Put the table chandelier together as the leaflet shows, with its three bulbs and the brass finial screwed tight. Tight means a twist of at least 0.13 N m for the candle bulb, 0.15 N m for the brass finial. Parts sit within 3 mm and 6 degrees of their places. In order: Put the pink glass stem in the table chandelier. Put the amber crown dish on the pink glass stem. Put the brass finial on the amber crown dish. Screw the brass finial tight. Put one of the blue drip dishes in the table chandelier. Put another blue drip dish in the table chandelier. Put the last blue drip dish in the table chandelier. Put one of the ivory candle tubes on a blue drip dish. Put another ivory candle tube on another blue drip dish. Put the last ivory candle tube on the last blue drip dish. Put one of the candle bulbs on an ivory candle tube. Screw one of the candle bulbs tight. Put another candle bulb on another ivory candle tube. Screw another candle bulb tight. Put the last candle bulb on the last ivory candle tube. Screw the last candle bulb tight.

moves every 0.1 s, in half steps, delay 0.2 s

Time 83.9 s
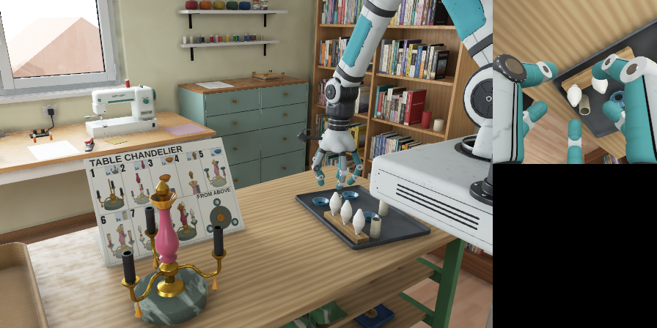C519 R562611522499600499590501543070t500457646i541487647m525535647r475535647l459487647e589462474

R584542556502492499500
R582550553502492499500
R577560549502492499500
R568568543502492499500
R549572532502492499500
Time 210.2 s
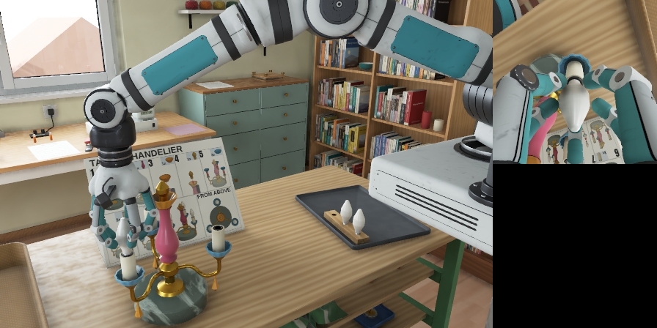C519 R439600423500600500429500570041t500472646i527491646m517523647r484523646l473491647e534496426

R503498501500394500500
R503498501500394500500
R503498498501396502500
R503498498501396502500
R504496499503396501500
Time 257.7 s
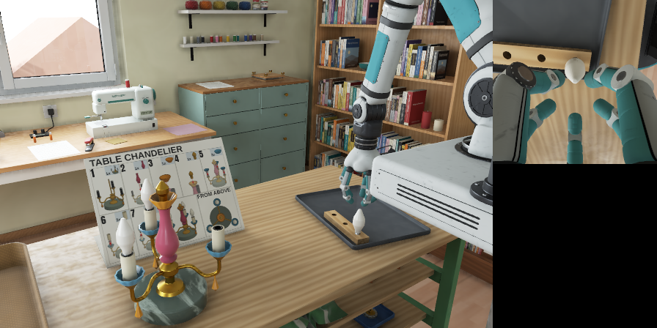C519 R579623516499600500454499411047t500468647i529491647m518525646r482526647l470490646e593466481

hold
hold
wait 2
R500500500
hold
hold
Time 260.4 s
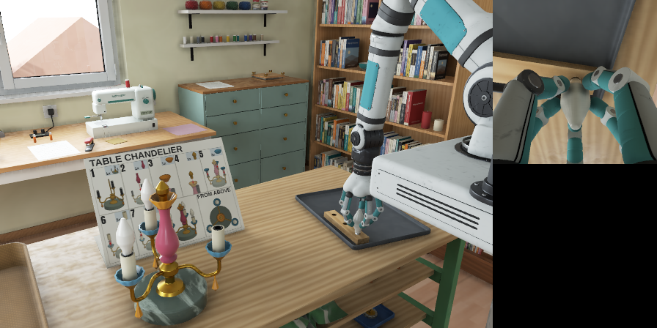C519 R579641516500600500458500409033t500477647i526492647m514520647r484522647l477493647e588479493

Rt500513493i482506490m488483489r511484490l517506490
Rt500510495i488504494m491487492r508489494l513504494
Ri488504494l512504494
hold
hold
R502480499
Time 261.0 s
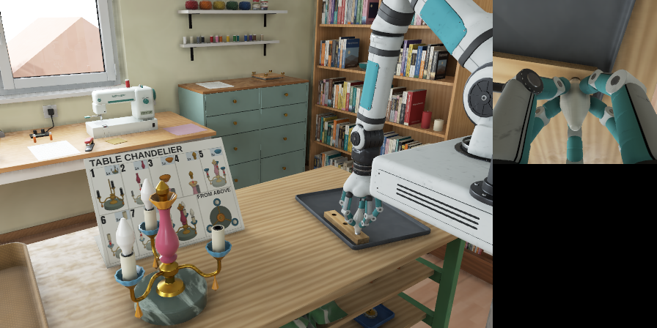C519 R579641516500600500458500409028t500478646i521493645m513518646r487518645l479493645e588479493

R501460497500498500500
R490440490500492500500
R478430481500484500500
R456430467500474500500
R439438457500468500500t500511494i486505492m491485491r510487491l514505492
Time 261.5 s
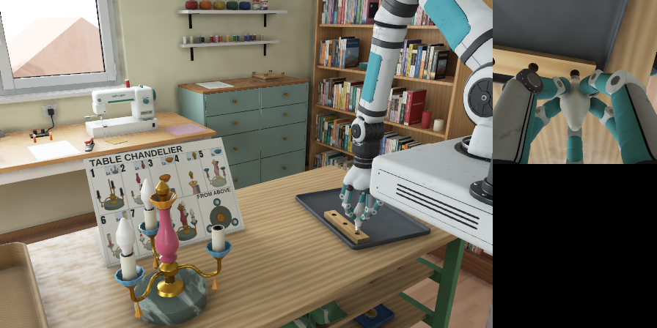C519 R578633515500600500460500408028t500478646i521493645m513518646r487518645l479493645e589473488

R427446450500464500500t500513494i483505491m490484490r511486490l516506491
R424454445498462501500t500514493i481506490m488482489r512484489l518506490
R423460444498464501500m488482488
R422462442498464501500
R420464443498464501500
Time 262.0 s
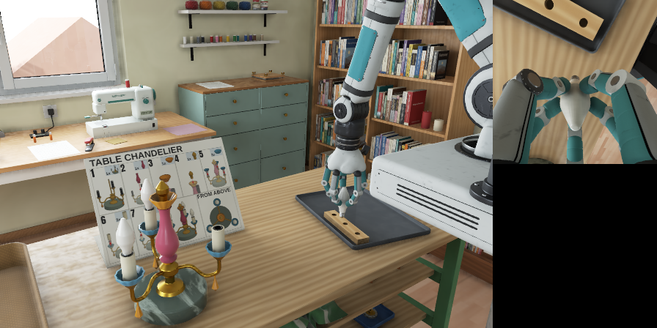C519 R562618504500600501489501401027t500478646i521493645m513518646r487517645l480493645e585461471

R420466443498464501500
R420466443498462501500
R420466443498462501500
R420466443498464501500
R420466443498464501500
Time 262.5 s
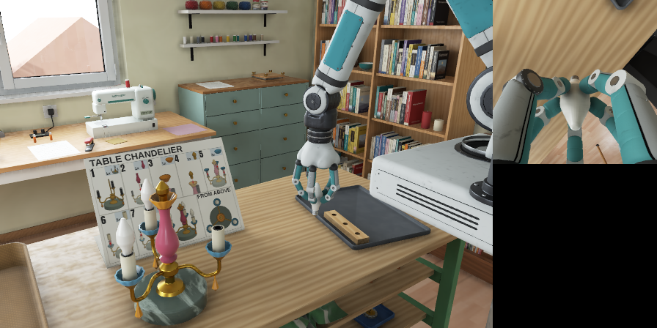C519 R540609489500600501522501403027t500478646i521493645m513518646r487517645l480493645e579457457

R420464443498464501500
R420464443499464503500
R420466443499464503500
R421466445500464500500
R421466445500464500500
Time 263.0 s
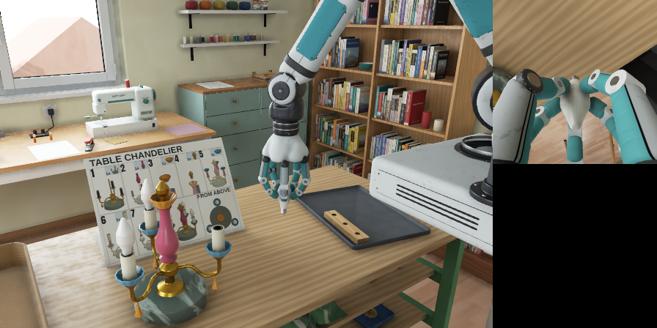C519 R518600474500600501554500416027t500478646i521493645m513518646r487517645l480493645e575456447

R420468443498464501500t500509496i487505493m492488493r508489494l511504494
R419470441498464501500
R420474443498464501500
R429484449498464501500r508489493
R442496457500464500500t500510495i486505492m492486492r509488492l513504493
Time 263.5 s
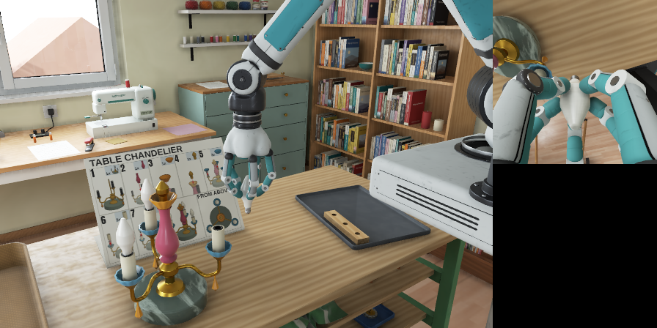C519 R496591458500600501579500438028t500478646i521493645m513518646r487517645l479493645e568459440

R461510471500470500500
R480518485498480501500i487505493m493487493r508489493l512504494
R497514495499490503500i486505492m492487492r509489493l513504494
Ri487505493m492488493r508490493l512504494
hold
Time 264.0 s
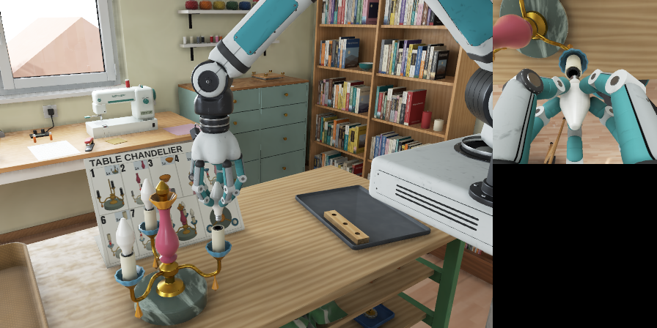C519 R482592449501600500593500463028t500478646i521493645m513518646r487517645l479493645e560464437

hold
R502498499
R502502499
R502508499
R502510499
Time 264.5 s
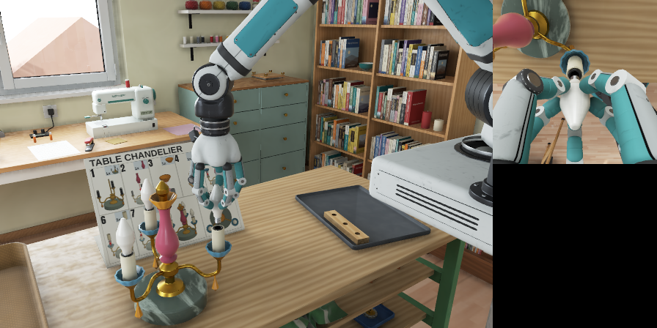C519 R482593449500600500593500464028t500478646i521493645m513518646r487517645l479493645e560464437

R502508499
R503506498
R504508499
R504508499
R503508501
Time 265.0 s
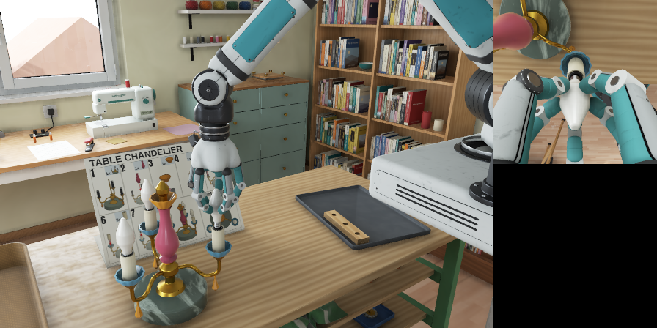C519 R482596448500600500593501464028t500478646i521493645m513518646r487517645l479493645e558465437

R503506501
hold
Rt500511495i484505491m492485491r509487492l514504493
R502498499t500512494i483506490r510487491l515505492
hold
Rm491485491r510487492
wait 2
R502498499500544500500t500509496i486505493m493488493r508490494l511503495
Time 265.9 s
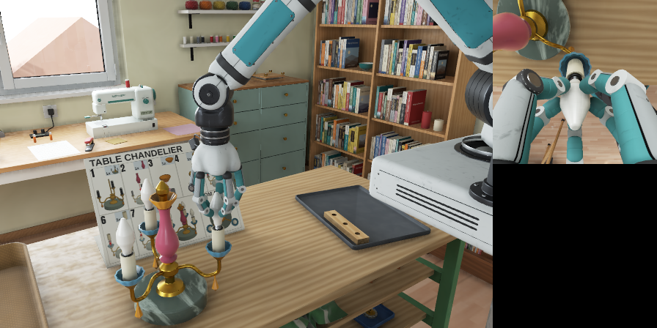C519 R482597449500600500593500464028t500478646i521493645m513518646r487517645l480493645e557466437

R502498499500588500500i487505493
R502498499498606501500i486505492m493487493r508489494l512503494
R503498501498606501500t500511494i483506490m491485491r509487492l514504492
R503498501500608500500t500512494i482507489m490484490r510485491l516505492
R502498499500608500500r510486491
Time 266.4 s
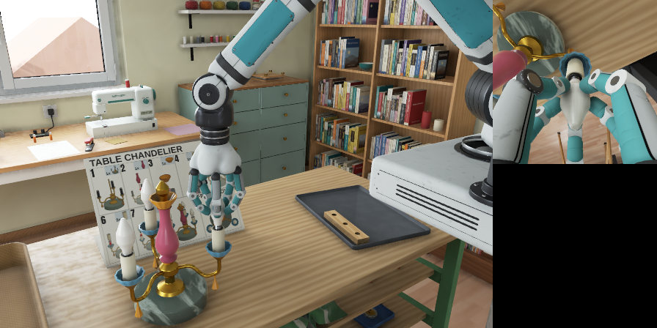C519 R482597449500600500556500417028t500478646i521493645m513518646r488518645l479493645e557466437

R502498499500608500500
R503498501500608500500l515504492
R503498498500608500500
R503498498500608500500
R503498498500608500500
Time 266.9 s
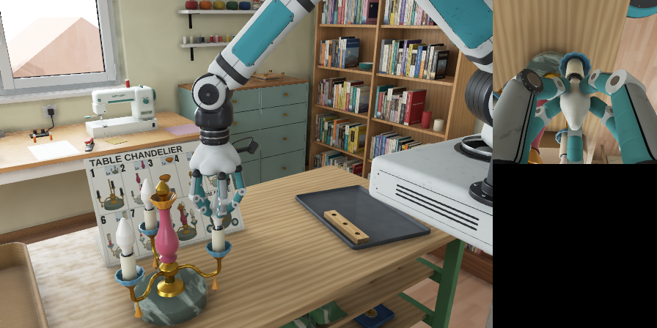C519 R482597449500600500461500408028t500478646i521493645m513517646r488517645l480493645e557466437

R503498498500608500500m490485491r509486491
R503498498500608500500
R503498498498608501500
R503498498499606503500
R502498499500606500500
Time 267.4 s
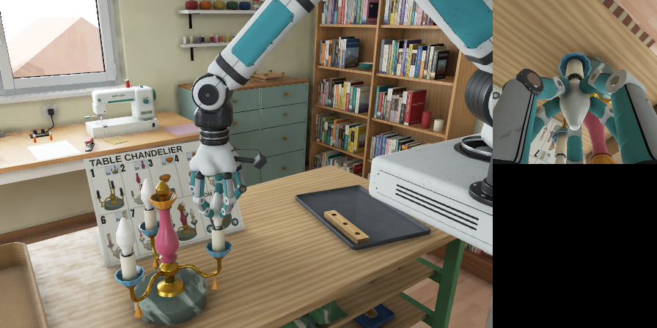C519 R482598449500600500402500482027t500478646i521493645m513517646r487517645l479493645e557466437

R502498499500608500500
R502498499498608501500
R503498498499608503500
R502498499500608500500
R502498499500608500500
